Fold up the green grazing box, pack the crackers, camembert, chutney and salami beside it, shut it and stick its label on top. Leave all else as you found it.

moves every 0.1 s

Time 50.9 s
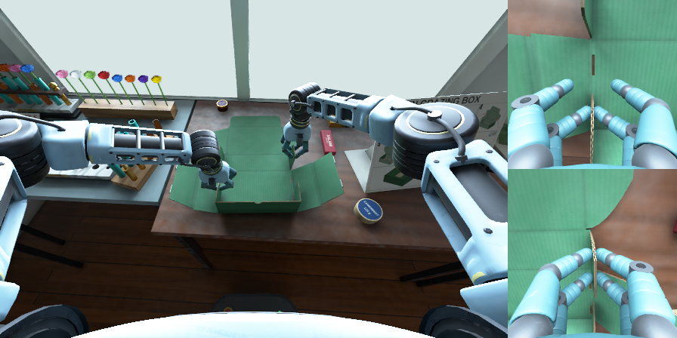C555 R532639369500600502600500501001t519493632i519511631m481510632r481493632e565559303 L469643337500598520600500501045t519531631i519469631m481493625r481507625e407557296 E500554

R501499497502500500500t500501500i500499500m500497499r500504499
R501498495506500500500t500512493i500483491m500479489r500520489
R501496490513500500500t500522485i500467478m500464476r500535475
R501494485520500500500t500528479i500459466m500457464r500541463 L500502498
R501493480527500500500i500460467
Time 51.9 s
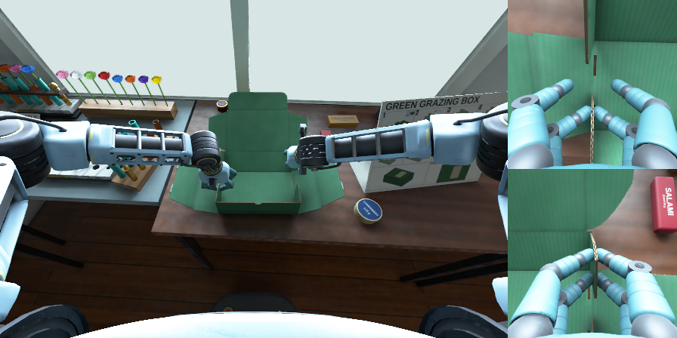C555 R532637357501580560600499500000t519497629i519509630m481508631r481496631e589551296 L469644338500598520600500501045t519531631i519469631m481493625r481507625e407557296 E500554

R497503481527499501500e508520495
R491505482521498502500e482494510 Le500502500
R495504487516499501500e449461522
R500502494510500499500e450457520
R505501499e466471511
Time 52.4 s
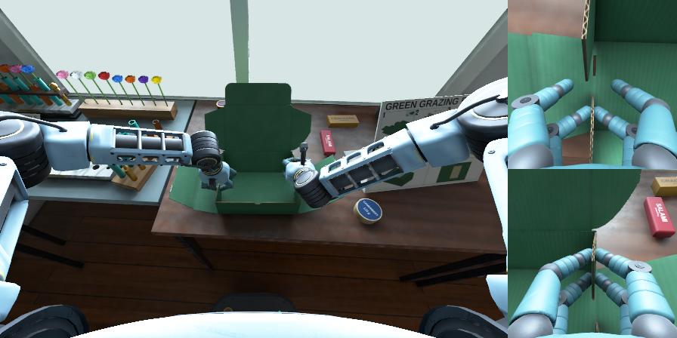C555 R530638352498563578600501502000t519496630i519508630m481508631r481496631e581546299 L469644338500598520600500501045t519531631i519469631m481493625r481507625e407557296 E500554

Re485489504
hold
hold
hold
hold
Rt500502498i500485491m500459466
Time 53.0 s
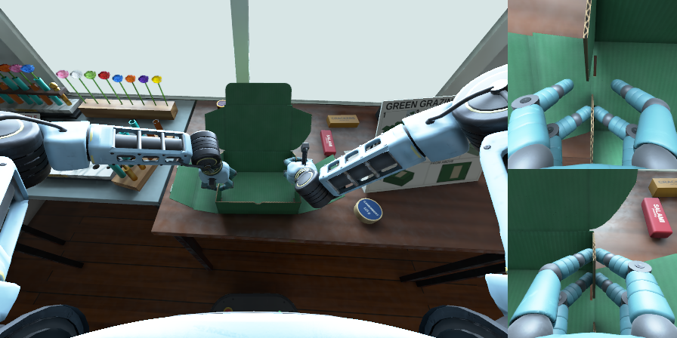C555 R532638352499562578600500501000t519496630i519508630m481508630r481496631e578543300 L469644338500598520600500501045t519531631i519469631m481493625r481507625e407557296 E500554

Rt500484500i500507498
Rt500487498
Rt500486498i500507498
Rt500489501i500510500
Rt500495503i500510501
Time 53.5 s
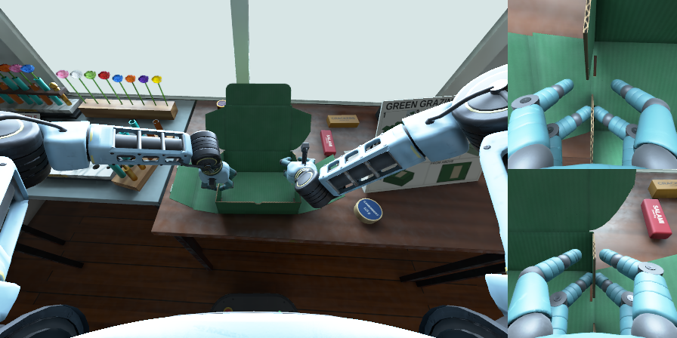C555 R532637352499562579600500501024t519478629i519518628m481508630r481496631e578543300 L469644338500598520600500501045t519531631i519469631m481493625r481507625e407557296 E500554

Rt500499503i500507502
hold
hold
hold
R501504498497500500500
R501507496494500500500e504504499
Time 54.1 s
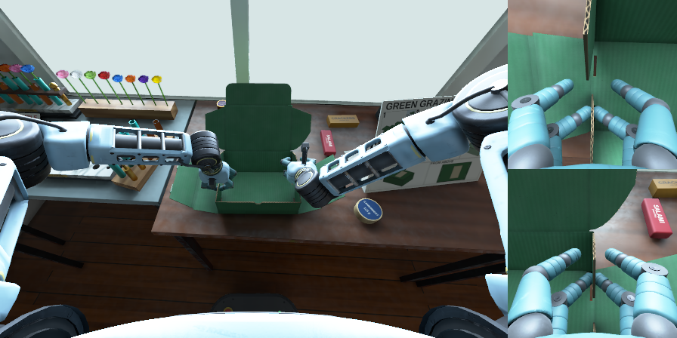C555 R532638352499563578600500501029t519478631i519523630m481508630r481496631e578543300 L469644338500598520600500501045t519531631i519469631m481493625r481507625e407557296 E500554

R501511494490500500500e508507498 L500502499
R501514493487500499500e512509497
R502517492485500499500e511511497 L501503499
R502520492483500499500e511511497 L501503499
R501520494483501500500e508512498
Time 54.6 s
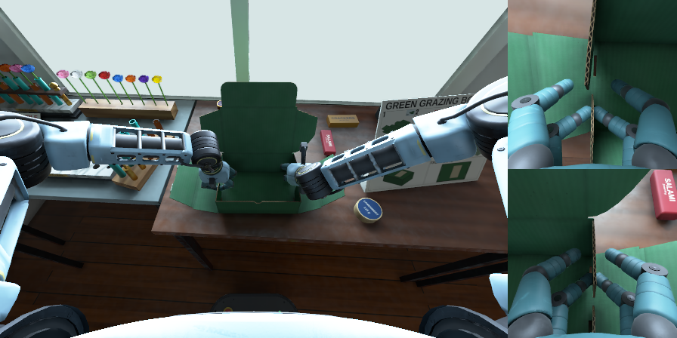C555 R532641349499575566600499501029t519478631i519523630m481508630r481496631e582544299 L469644338500598521600500501045t519531631i519469631m481493625r481507625e407557297 E500554

R501518496484501500500e505511499
R501515498487500500500e505513499
R501513499490500500500e502510500
Re501507500
hold
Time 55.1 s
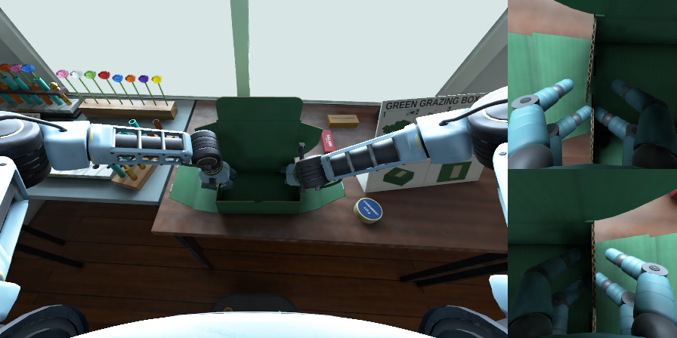C555 R532646347499585552600500501029t519478631i519523630m481508630r481496631e584547299 L469643338500598520600500501045t519531631i519469631m481493625r481507625e407557297 E500554

hold
hold
hold
Lt500482500i500510501
Lt500478497i500518496
Lt500477496i500518496
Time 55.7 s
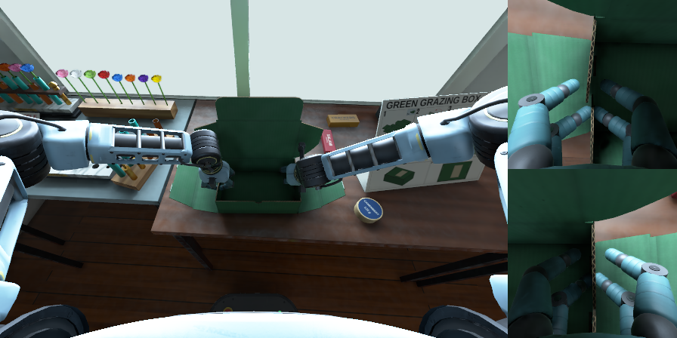C555 R532646347499585552600500501029t519478631i519523630m481508630r481496631e584547298 L469643338500598520600500501017t519513630i519480630m481493625r481507625e407557297 E500554

Lt500478493i500517495
Li500516493
Lt500490496i500515493
Lt500486493i500516492
Lt500481489
hold
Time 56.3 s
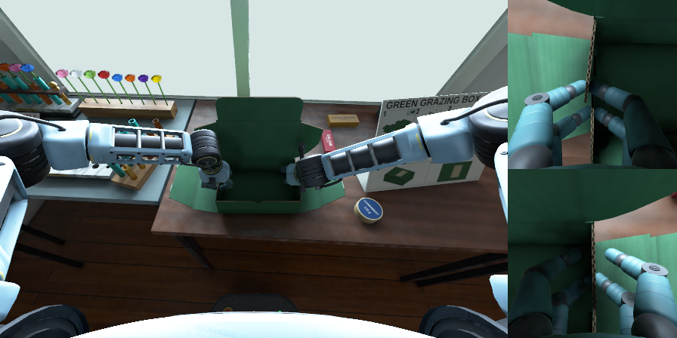C555 R532646347499585552600500501029t519478631i519523630m481508630r481496631e584547298 L469643338500598520600500501000t519500627i519487628m481493625r481507625e407557297 E500554

Lt500491494
Lt500489491i500518491
Lt500486488
Lt500482485
Lt500479482
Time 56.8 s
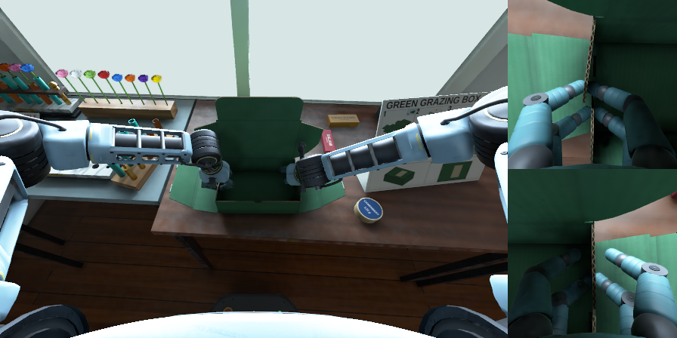C555 R532646347499585552600500501029t519478631i519523630m481508630r481496631e584547298 L469643338500598520600500501000t518499626i519486628m481493625r481507625e407557297 E500554

Rm500476486r500524485 Lt500500501i500510498m500504500r500496501
Rm500501500r500499500 Lt500491495i500527487m500519490r500481491
Rt500498500i500502500m500503500r500497500 Lt500483489i500538475m500531479r500470480
Rt500495500i500505500m500504500r500496500 Lt500480485i500535476m500531478r500470478
R500502501t500497500i500503500m500503500r500497500 Li500534477
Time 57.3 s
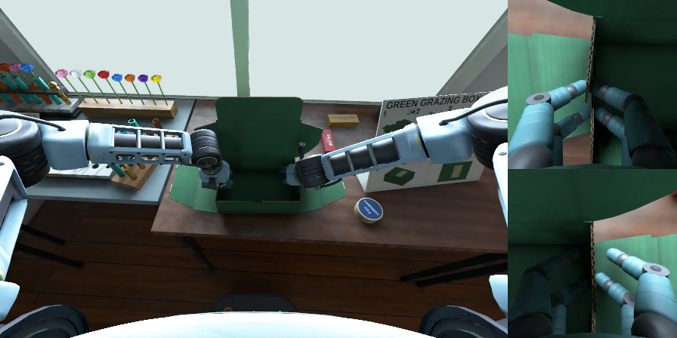C555 R532647347499586552600500501034t519475631i519526630m481511630r481492631e584547298 L469643338500598520600500501000t518501627i519488628m481494626r481506626e407557296 E500554

Rt500501500i500499500m500503500 Lr500470478
Rt500502500i500495500m500503500
Ri500494500m500503501
Rm500504501
hold
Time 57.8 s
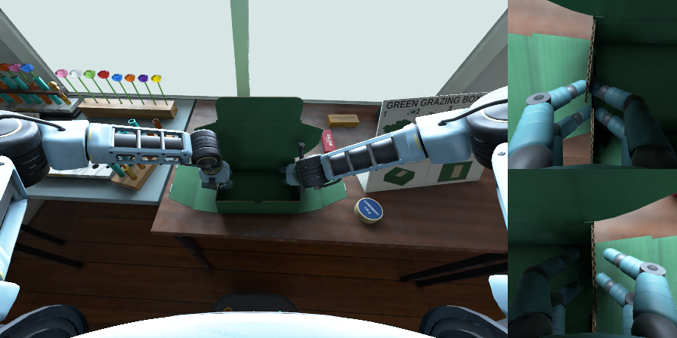C555 R532647347500586552600500501028t519477631i519521630m481512630r481491631e584548298 L469643338500598520600500501000t518500627i519488628m481494626r481506626e407557296 E500554

Rm500504501
Rm500504501
hold
Rm500504501
hold
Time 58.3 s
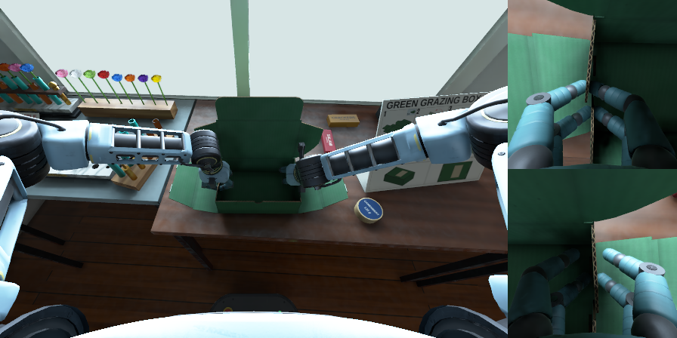C555 R532647347500586552600500501027t519477631i519520630m481513630r481491631e584548298 L469643338500598520600500501000t518500627i519488628m481494626r481506626e407557296 E500554

hold
hold
hold
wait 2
Rm500504502
hold
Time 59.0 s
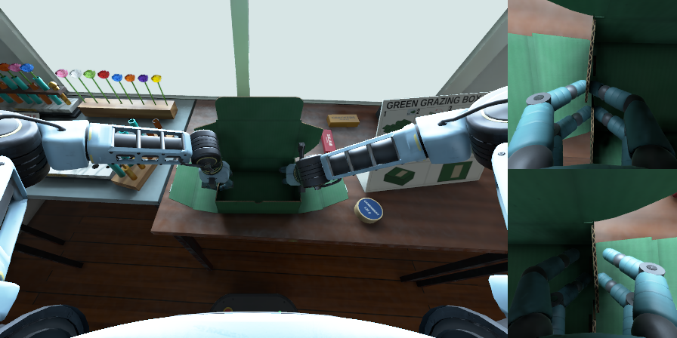C555 R532647347500586552600500501027t519477631i519520630m481513630r481491631e584548298 L469643338500598520600500501000t518500627i519488628m481494626r481506626e407557296 E500554

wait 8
Lt500480486i500533478r500470477
hold
hold
Rm500503501
hold
hold
hold
hold
Rm500503500
hold
hold
hold
hold
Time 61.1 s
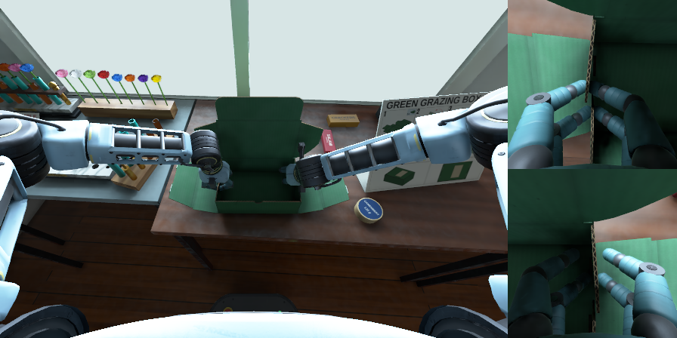C555 R532647348500586552600500501027t519477631i519520630m481514630r481491631e584548298 L469643338500598520600500501000t518500627i519488628m481494626r481506626e407557296 E500554

hold
hold
Rm500502501
hold
hold
Lr500469476
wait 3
Rm500501502e506510498
R500500499e517524492 Le502499501
Rm500501501e524537487
Re526547482
Re523547480
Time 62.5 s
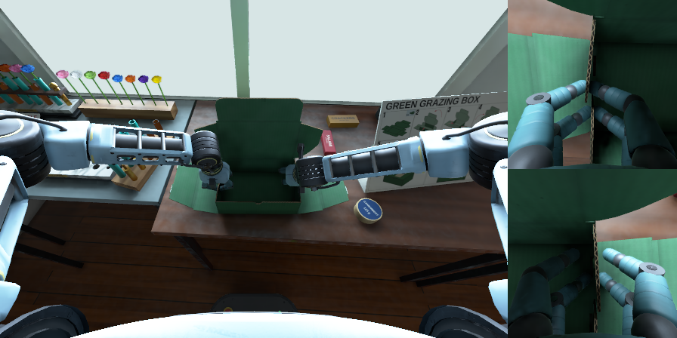C555 R531648347500586551600500501027t519477631i519520630m481514631r481491631e590558295 L469644338500598520600500501000t518500627i519488628m481494626r481506626e407557296 E500554

Re519548478
R501500500e514547477
Rm500501500e510546476
Rm500500499e505546475
R502495499500500501500e504540475
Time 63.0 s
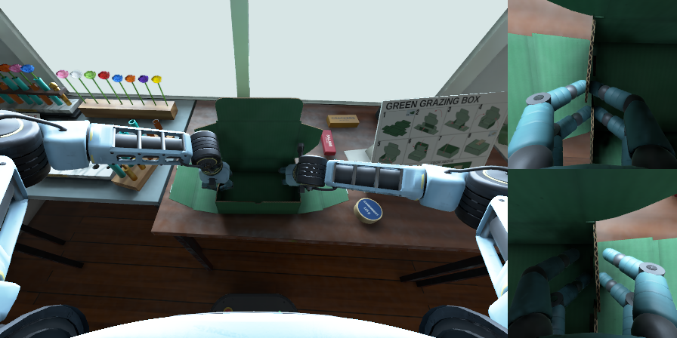C555 R531648347500586551600500501027t519477631i519520630m481514631r481491631e596577286 L469644338500598520600500501000t518500627i519488628m481494626r481506626e407557296 E500554

R503475493498500503500e510519480
R505454488495500507500i500501500m500507500r500492500
R510439486492499513500i500502501m500509501r500487500
R518436487489498520500r500488500
R529442490486496527500i500502501r500492500
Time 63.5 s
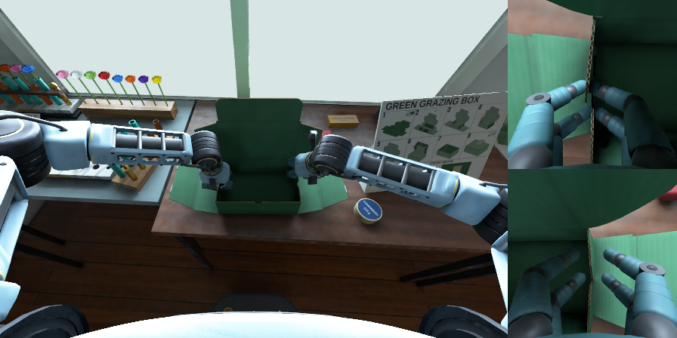C555 R535631343488589544599513501029t519477631i519522630m481521631r481481631e605577277 L469644338500598520600500501000t518500627i519488628m481494626r481506626e407557296 E500554

R539450494486495533500m500502500
R549459495487496537500
R557467494491498538500
R562480488497501533500
R565495483503504527500
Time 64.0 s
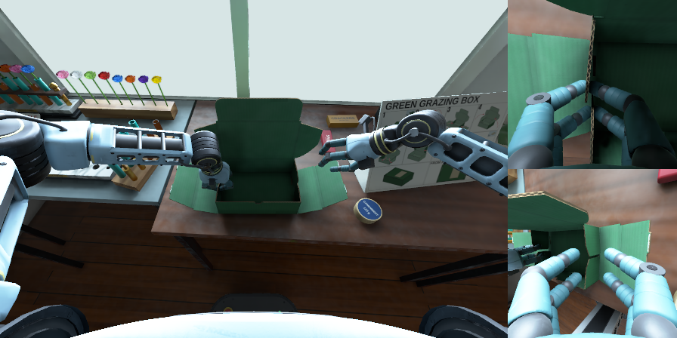C555 R553615339445579528582557501030t519477631i519523631m481523631r481477631e620565257 L469644338500598520600500501000t518500627i519488628m481494626r481506626e407557296 E500554

R562513479506506521500
R554528480506506516500
R535541486505505509500 L499503499
R516549492503503504500 Lt501481487i499533479m500531477r500469475
R501547496
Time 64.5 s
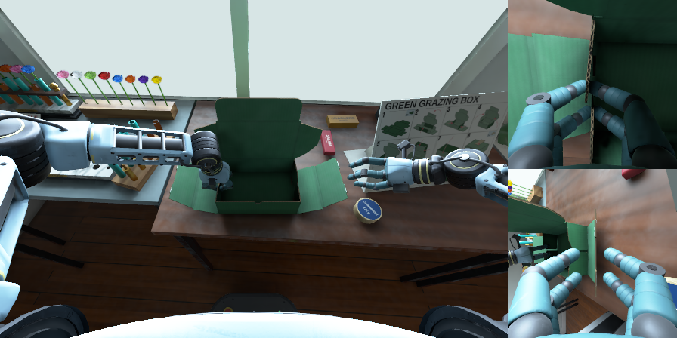C555 R572624333431563537568574500030t519477631i519523631m481523631r481477631e624559245 L469644338500598521600500501000t518500627i519488628m481494626r481506626e407557297 E500554

R492540498500500501500
R477523502497497505500
R463509506494493510500
R455498516491489513500 L499502499
R453492524490486513500e477533544
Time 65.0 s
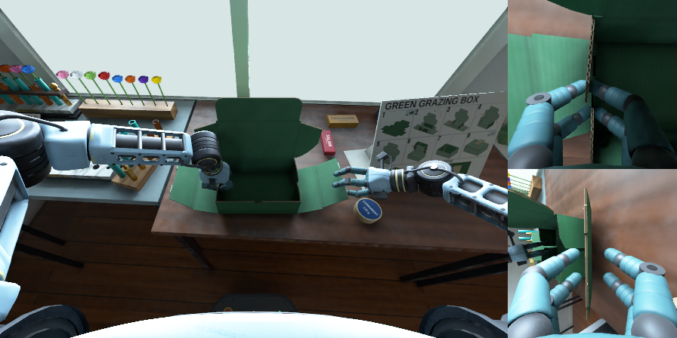C555 R562636335423557529560580500030t519477631i519523631m481523631r481477631e620570252 L469644338500598521600500501000t519501627i519488628m481494626r481506626e407557297 E500554

R450488527490484511500 L499501499
R447487523490484508500 L499500499
R449491514491485504500
R455497507493488501500 L499499499
R464502501497494498500
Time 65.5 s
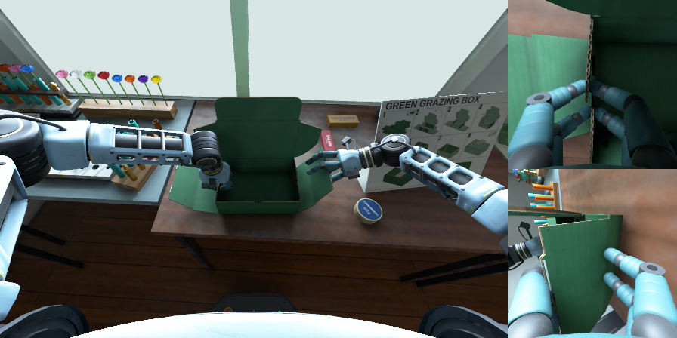C555 R542632342414550504550586501030t519476631i519523631m481524631r481477631e609579270 L469643337500598520600500501000t519501627i519488628m481494626r481506626e407557296 E500554

R470506499500501494500
R476510497505508487500 L500500499
R481511496509513479500t500502500
R485510495514516472500
R488508494517516468500m500498500
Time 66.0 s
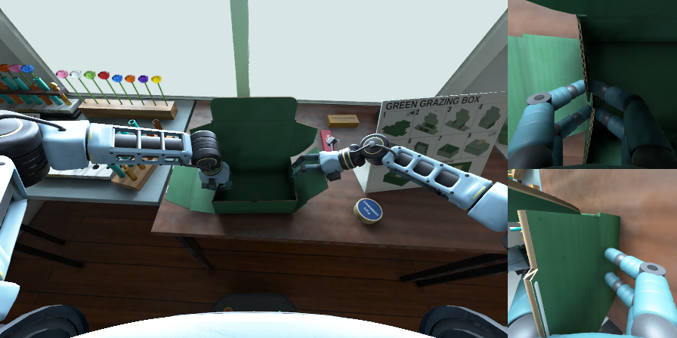C555 R533636342428568515569573500029t519477631i519523631m481524631r481477631e610576271 L469644337500598520600500501000t520501627i519488628m481494626r481506626e407557296 E500554

R489508494519514467500t500499500
R490511495519511466500t500499500 Lt499480486i500532479m500531475
R490516496517508467500
R491521497517507468500
R493523498517505470500m500495499
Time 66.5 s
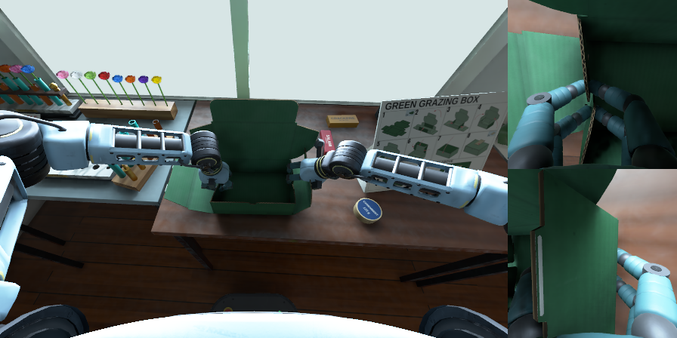C555 R532640342467587537594535501037t519476631i519530632m481527632r481477631e607572277 L469644338500598520600500501000t519501627i519488628m481493626r481506626e406557297 E500554

R494522499519504473500t500503499i500492498m500493498r500505499
R494523498523504478500t500507498i500485497m500489497r500511497
R489525497527503485500t500512496i500477494m500485495r500517494e478516513
R482527492525502494500t500518494i500467490m500476491r500526490e474488527
R489530491520501500500t500525490i500454482m500464484r500537482e471461536
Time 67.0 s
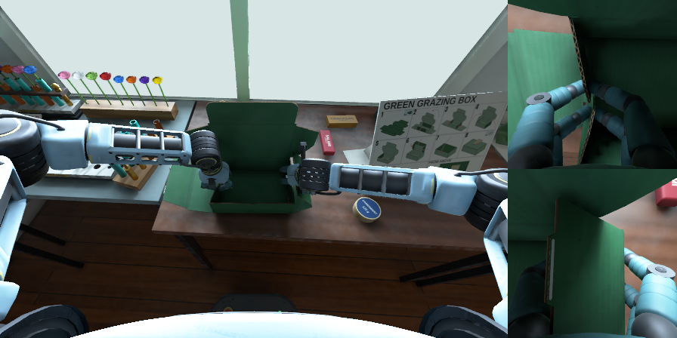C555 R531641348502580560600497502045t518476631i519538632m481527631r481477631e597573290 L469642339499598522600501500000t520500626i519488628m481493627r481505626e406556299 E500554

R500537487512502503500t500529487i500445475m500455476r500543475e476466527 Li500535476m500532477r500471479
R510543482505503504500r500538477e487489511
Rt501515493i500451480m500464483r500528483
Rt501507497i500460486m500472488r500519490
Rt501501500i500470492m500480494r500510496
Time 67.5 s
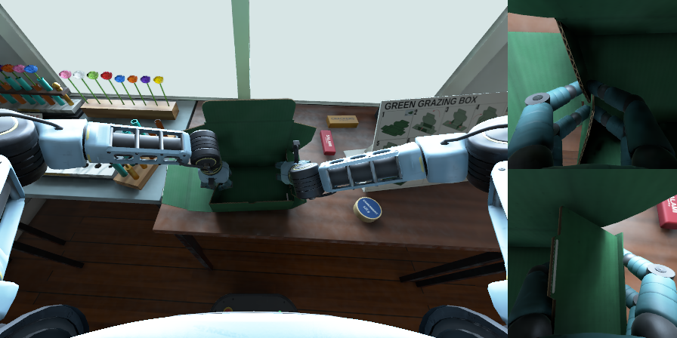C555 R527638351499572569600496505029t518489627i519534631m481523630r481489628e590558298 L469641338499597523600501501000t520499625i519487628m481492627r481505626e407556299 E500554

Rt500498501i500475495m500486496r500505498
R501503504499500500500 L501502504499500500500
L501502504
Rm500486496
hold
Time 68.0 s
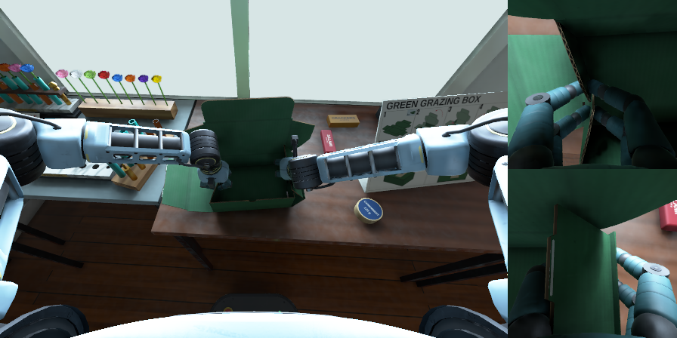C555 R527638350501577564600495505027t518486628i519529632m481522630r481487629e589555296 L469641337499598521600501501000t520499626i519487628m481492627r481505626e406555296 E500554

hold
Rt500498501i500484496m500491497r500503499
R500505496i500489498m500494499r500501500
R500502495505502505500t500499500i500496499m500498500r500501500
R501498493504504508500i500501500m500501500r500499500
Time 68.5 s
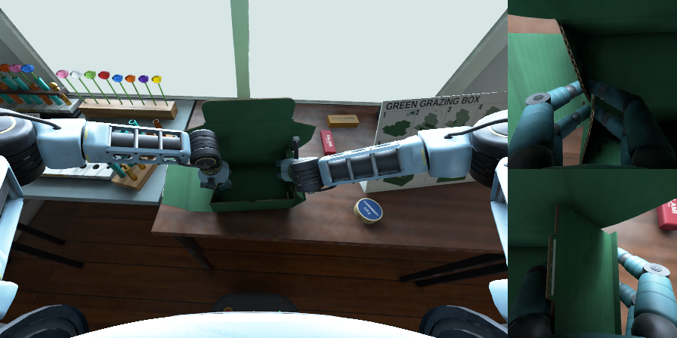C555 R527637350500576565600495505031t518484629i519531632m481523631r481486629e589555296 L469641337499598522600501501000t520499626i519487629m481492627r481505626e406555296 E500554

R504490490502504509500t500498500i500502500m500502500r500498500
R506483489500502509500t500496500i500503499m500503499r500495500
R513478487497501510500t500481502i500514498m500516499r500479501
R519474485495500511500t500478502i500513499m500520499r500477502
R525472483492499513500t500482501i500506499m500513500r500480501
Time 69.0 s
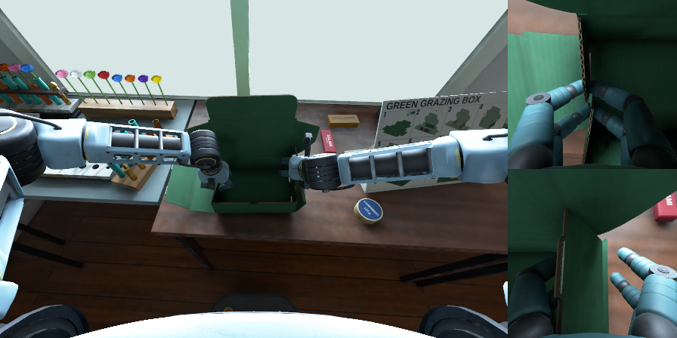C555 R531630346493578563600508502057t518469630i519542631m481536631r481471630e599552289 L469642337499598521600501501000t519499626i519487629m481493627r481505626e406555296 E500554

R528472482490498514500t500490500i500499499m500505500 L500501498
R527470483489497515500t500496500i500497500 L500502499
R523467484488497515500r500497500
R519467487490497515500
R516470489492497514500
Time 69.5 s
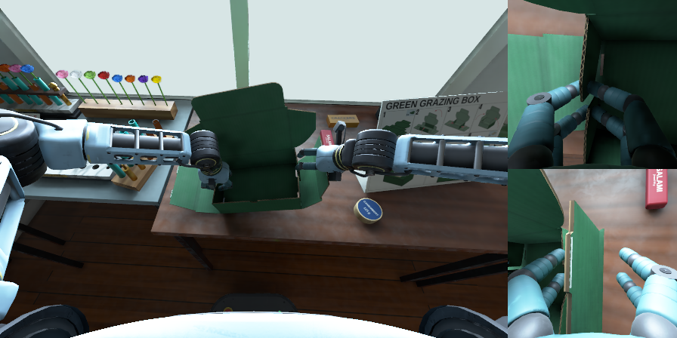C555 R541618340475583550596527503065t518460631i519541631m481541631r481457631e614546271 L469642337499598521600501501000t519499626i519487629m481493628r481505626e406556296 E500554

R510480492 Li500536473r500471477
hold
R500496498499499502500
R499499499
L499500499
